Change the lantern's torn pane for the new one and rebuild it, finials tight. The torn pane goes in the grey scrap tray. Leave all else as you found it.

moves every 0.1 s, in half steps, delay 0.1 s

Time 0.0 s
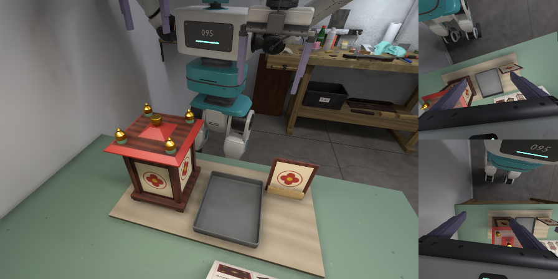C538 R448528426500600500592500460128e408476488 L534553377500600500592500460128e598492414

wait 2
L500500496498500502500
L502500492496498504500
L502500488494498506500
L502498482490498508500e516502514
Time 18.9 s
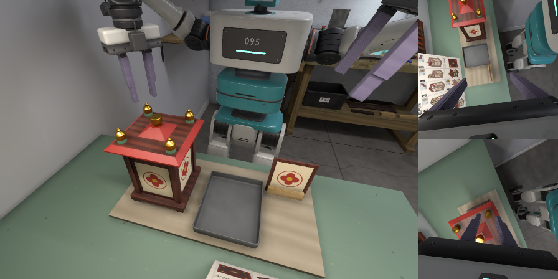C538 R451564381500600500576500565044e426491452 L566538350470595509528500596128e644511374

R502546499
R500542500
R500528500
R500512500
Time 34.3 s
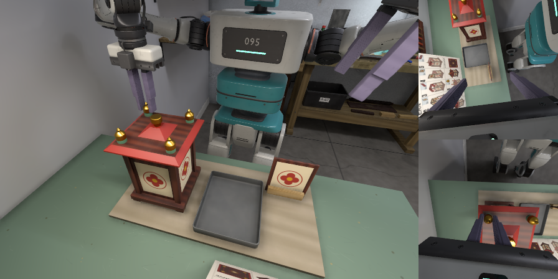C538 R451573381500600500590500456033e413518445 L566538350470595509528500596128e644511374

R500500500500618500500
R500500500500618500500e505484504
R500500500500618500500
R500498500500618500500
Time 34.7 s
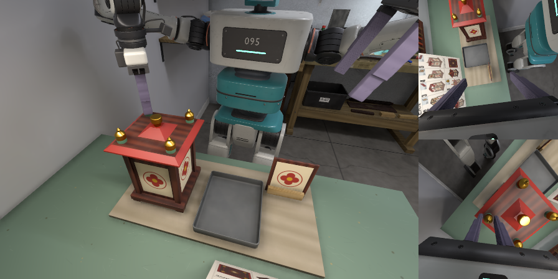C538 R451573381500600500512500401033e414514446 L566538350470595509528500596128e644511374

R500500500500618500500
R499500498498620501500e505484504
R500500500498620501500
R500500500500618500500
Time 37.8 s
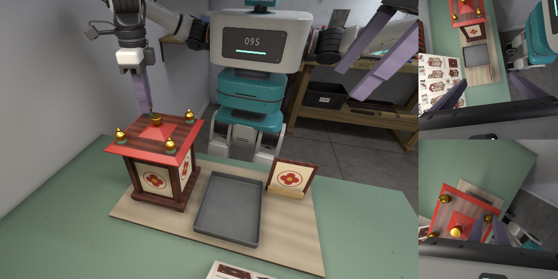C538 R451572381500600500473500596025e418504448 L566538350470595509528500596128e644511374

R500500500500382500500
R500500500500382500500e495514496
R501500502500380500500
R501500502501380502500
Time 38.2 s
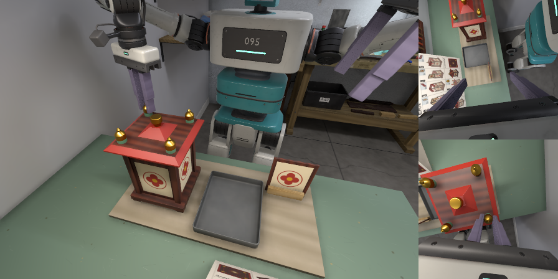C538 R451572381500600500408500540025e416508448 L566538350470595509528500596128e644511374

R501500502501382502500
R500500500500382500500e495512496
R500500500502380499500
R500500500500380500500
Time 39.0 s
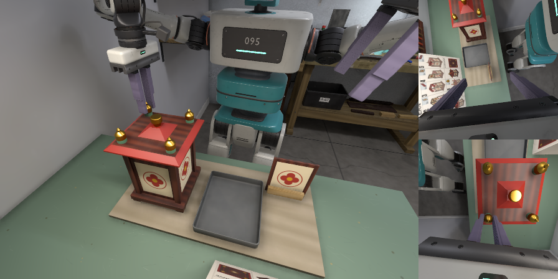C538 R451572381500600500481500402025e414514446 L566538350470595509528500596128e644511374

R500500500501382502500e498510497
R500500500500380500500
R500500500500380500500
R500500500500382500500e500508496
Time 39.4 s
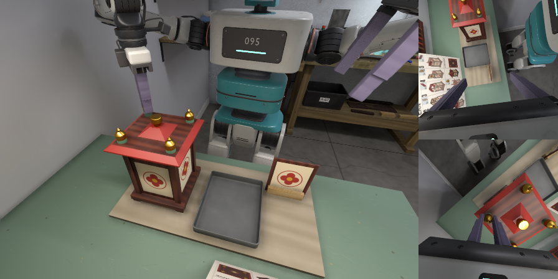C538 R451572381500600500565500424025e413517445 L566538350470595509528500596128e644511374

R500500500500388500510
R500500500501420502508
R500500500501462502500
R500500500500514500500
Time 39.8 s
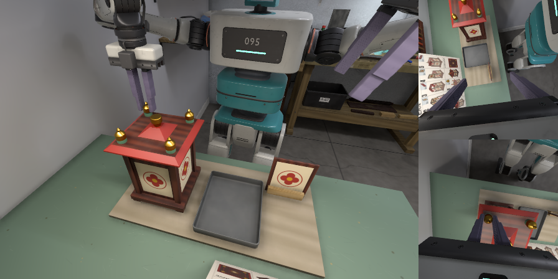C538 R451572381500600500599500483035e413519444 L566538350470595509528500596128e644511374

R500500500500560500500
R500500500500594500500e502488503
R500500500500610500500
R500500500500616500500e503484505
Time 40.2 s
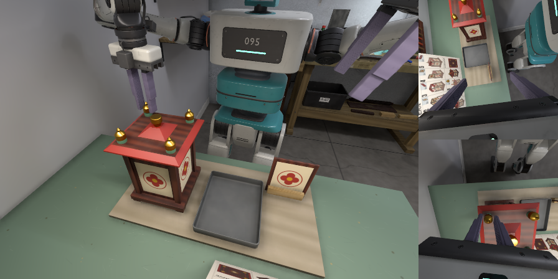C538 R451572381500600500578500438033e414517445 L566538350470595509528500596128e644511374

R500500500499618498500
R500500500499620498500
R500500500500620500500e505484504
R500500500500618500500
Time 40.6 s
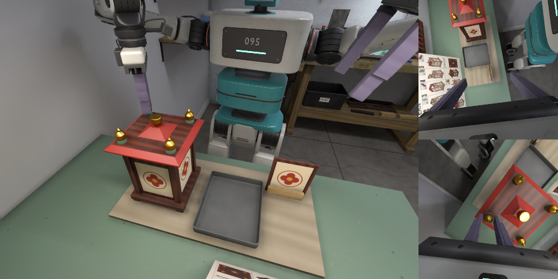C538 R451572381500600500501500400033e414514446 L566538350470595509528500596128e644511374

R502498499500618500500
R500500500500618500500
R500500500500618500500e505482504
R500500500500620500500
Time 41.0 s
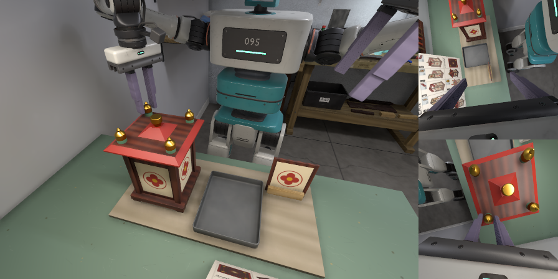C538 R451572381500600500423500437033e415511446 L566538350470595509528500596128e644511374

R500500500498620501500
R500500500498618501500e506484506
R500500500500618500500
R500500500500618500500
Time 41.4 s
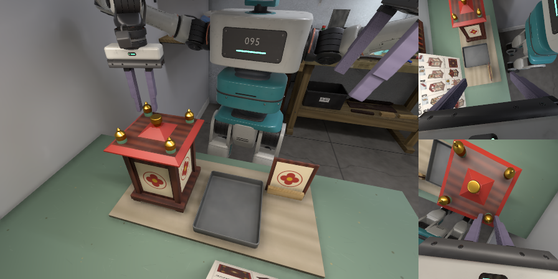C538 R451572381500600500402500521033e416507447 L566538350470595509528500596128e644511374

R500500500500618500500e508480505
R500500500500618500500
R500500500500620500500
R500500500500620500500e510480505
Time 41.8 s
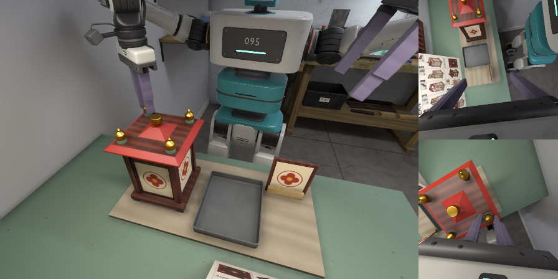C538 R451572381500600500455500589033e418504448 L566538350470595509528500596128e644511374

R500500500500618500500
R500498500500618500500
R500500500500612500486
R500500500500580500500e511480503
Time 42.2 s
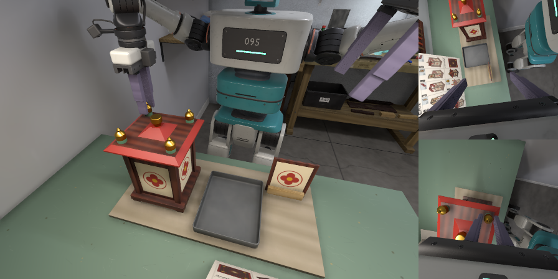C538 R451572381500600500541500591033e420500449 L566538350470595509528500596128e644511374

R500500500500538500500
R500500500500484500500
R498500501500440500500
R498500501500408500500
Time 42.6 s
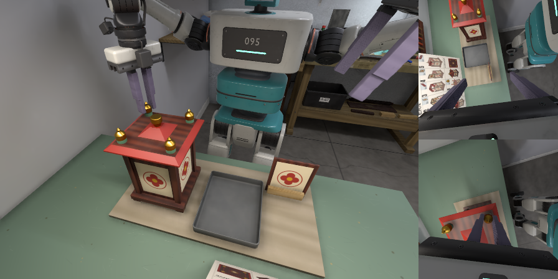C538 R451572381500600500552500585025e420499449 L566538350470595509528500596128e644511374

R500500500500390500500
R500500500500382500500e491518496
R500500500500380500500
R500500500500382500500
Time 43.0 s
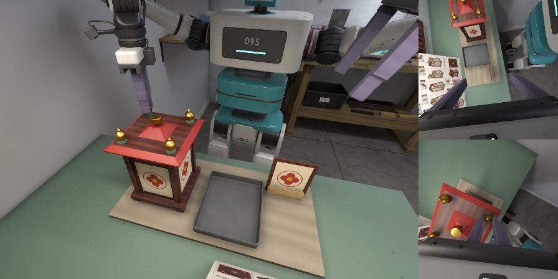C538 R451572381500600500473500596025e418504448 L566538350470595509528500596128e644511374

R500500500500382500500
R500500500500380500500e493514497
R500500500500380500500
R500500500500382500500
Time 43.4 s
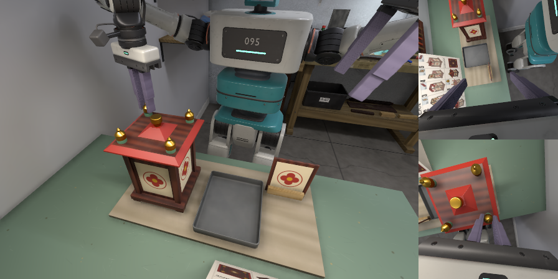C538 R451572381500600500408500539025e416508447 L566538350470595509528500596128e644511374

R500500500500382500500e495514496
R500500500500382500500
R500500500500382500500
R500500500500380500500e496512498
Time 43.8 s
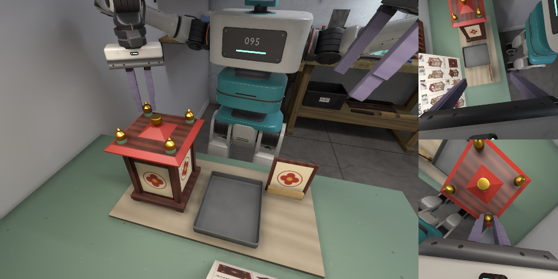C538 R451572381500600500412500453025e415511447 L566538350470595509528500596128e644511374

R500500500500380500500
R500500500500382500500
R500500500500382500500
R500500500500380500500e498510497
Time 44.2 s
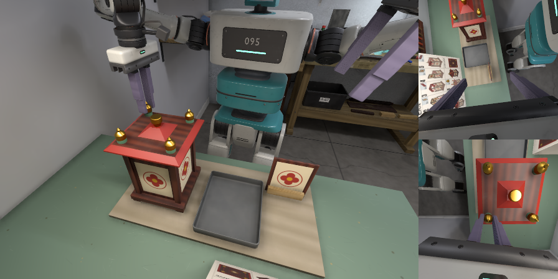C538 R451572381500600500481500402025e414515446 L566538350470595509528500596128e644511374

R500500500500380500500
R500500500500382500500
R501500502500382500500e498510497
R501500502500382500500
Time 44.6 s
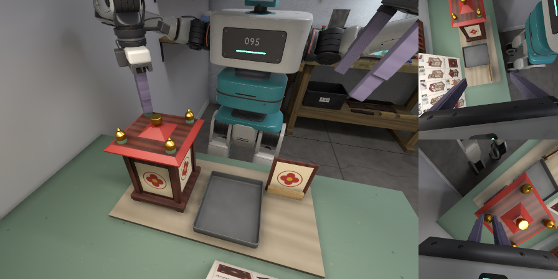C538 R451572381500600500565500424025e414517445 L566538350470595509528500596128e644511374

R500498500500382500500
R500496500501390502500
R500494500501406502500e501502495
R500496500500444500500
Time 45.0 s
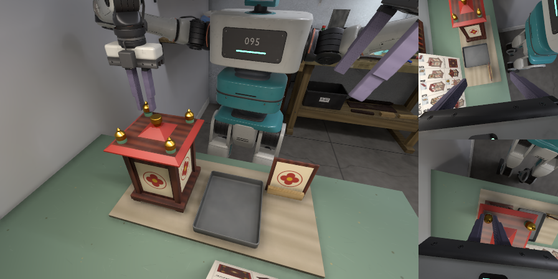C538 R451572381500600500600500498025e413519444 L566538350470595509528500596128e644511374

hold
R500500500500498500500
hold
hold
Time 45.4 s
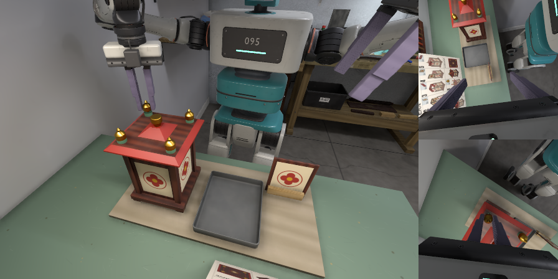C538 R451571381500600500599500514025e413519444 L566538350470595509528500596128e644511374

R500486500
R498474501500504500500
R490472503500518500500
R478478506500538500500
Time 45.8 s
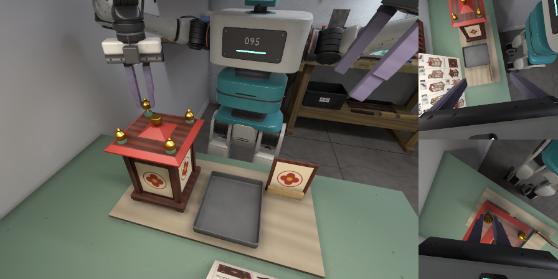C538 R450568381500600500599500511025e414518444 L566538350470595509528500596128e644511374

R464498510500568500500
R456520513500594500500e487504533
R452534513500604500500e487508536
R452540513500606500500e486516534
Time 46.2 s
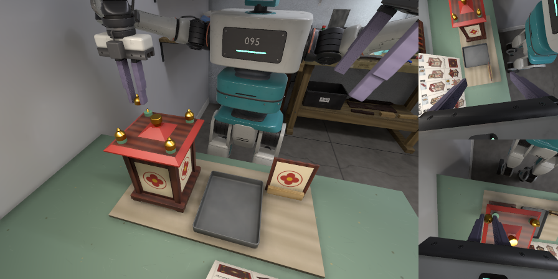C538 R444568383500600500594500465025e412518449 L566538350470595509528500596128e644511374

R453544512500608500500e486518532
R458546511500608500500e489518528
R466544509500608500500e491516524
R474544507500608500500e494512520
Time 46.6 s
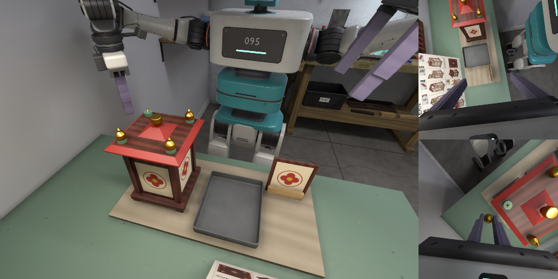C538 R433579386500600500530500405025e409522457 L566538350470595509528500596128e644511374

R476546507499608503500
R476550507499608503500
R476554507500608500500
R476556507499608498500
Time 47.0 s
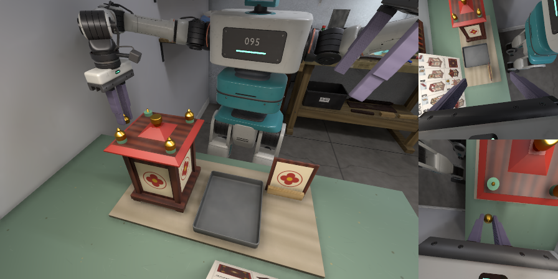C538 R427589387500600500451500413025e408526460 L566538350470595509528500596128e644511374

R478556506498608501500e496516512
R480556505498608501500e497508511
R481552504498608501500
R483554503500602500500
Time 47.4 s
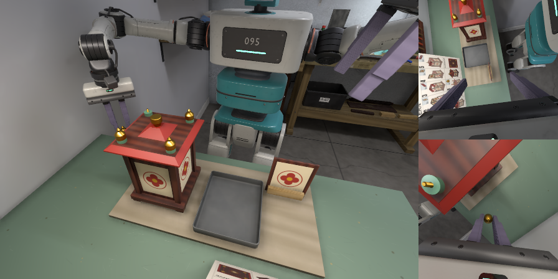C538 R423602389500600500403500476025e407529462 L566538350470595509528500596128e644511374

R484572505500576500500
R486592504498544501500
R489604502498520501500
R496602500e501524483
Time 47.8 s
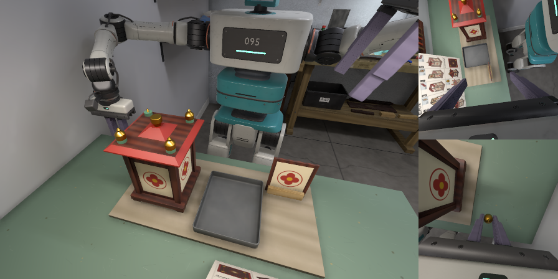C538 R419619389500600500403500525025e406535460 L566538350470595509528500596128e644511374

R498580501
R500554500
R500534500
R500520500500500500513
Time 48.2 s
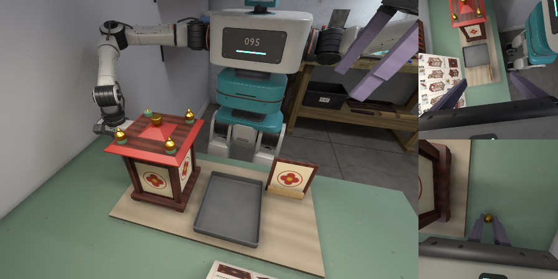C538 R419634389500600500403500525025e407538458 L566538350470595509528500596128e644511374

R500508500
hold
hold
hold
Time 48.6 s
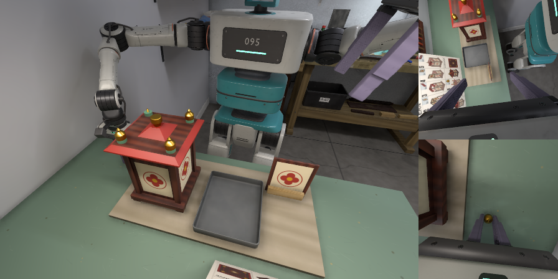C538 R419637389500600500403500526038e407539457 L566538350470595509528500596128e644511374

hold
hold
R500500500
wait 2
R500488500
R500472500
R502454499
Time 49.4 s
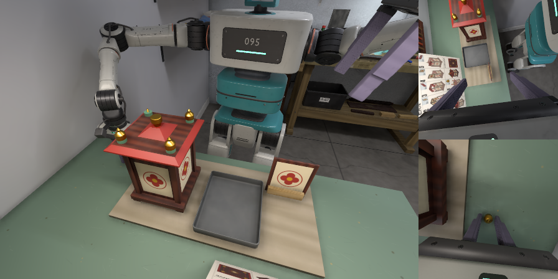C538 R419636389500600500403500525038e407539457 L566538350470595509528500596128e644511374

R501438497500504500506
R502428496500528500500
R504418495500556500500
R506402487500572500500e503466501
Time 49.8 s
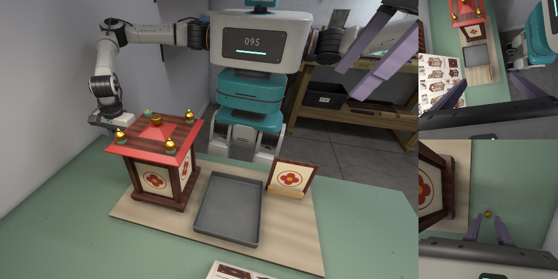C538 R419624389500600500406500534038e406535460 L566538350470595509528500596128e644511374

R511390479500582500500e505458490
R517388471502590499500e509458476
R521390466502598499500e513458464
R523392460502600499500e518454456
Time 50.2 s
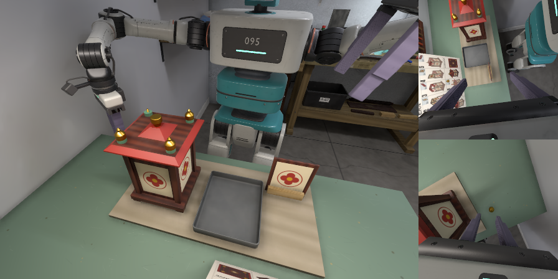C538 R422598384500600500450500586044e408525457 L566538350470595509528500596128e644511374

R526394454500596500500e524450451
R531400446500594500500e531446444
R535410439500594500500
R542424426500594500500
